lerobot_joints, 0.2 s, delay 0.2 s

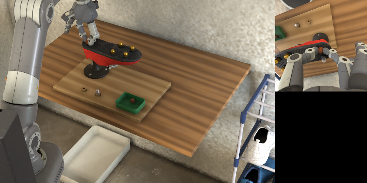R joints 9 30 6 76 -29 87 -78, 676 -48 191, 0 0 -100, 64 77 0, 11, tips 0 -20 175, 30 112 167, 0 14 176, -30 112 167. Torso joints 683. Camera -823 -575 1211, 75 17 -64, 19 -98 -3
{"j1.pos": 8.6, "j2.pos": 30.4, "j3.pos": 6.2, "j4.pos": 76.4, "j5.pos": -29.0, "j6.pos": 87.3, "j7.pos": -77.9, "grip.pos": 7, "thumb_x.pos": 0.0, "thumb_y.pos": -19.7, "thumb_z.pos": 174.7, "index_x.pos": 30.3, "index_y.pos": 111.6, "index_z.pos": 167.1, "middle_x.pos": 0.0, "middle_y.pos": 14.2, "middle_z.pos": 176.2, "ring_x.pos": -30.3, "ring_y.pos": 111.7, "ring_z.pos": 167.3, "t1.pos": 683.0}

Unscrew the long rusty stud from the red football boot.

{"j1.pos": 14.5, "j2.pos": 30.8, "j3.pos": 15.1, "j4.pos": 76.6, "j5.pos": -33.7, "j6.pos": 87.5, "j7.pos": -123.1, "grip.pos": 0, "thumb_x.pos": 0.0, "thumb_y.pos": 0.0, "thumb_z.pos": 166.1, "index_x.pos": 30.3, "index_y.pos": 98.9, "index_z.pos": 175.0, "middle_x.pos": 0.0, "middle_y.pos": -11.6, "middle_z.pos": 163.4, "ring_x.pos": -30.3, "ring_y.pos": 98.5, "ring_z.pos": 174.4, "t1.pos": 683.0}
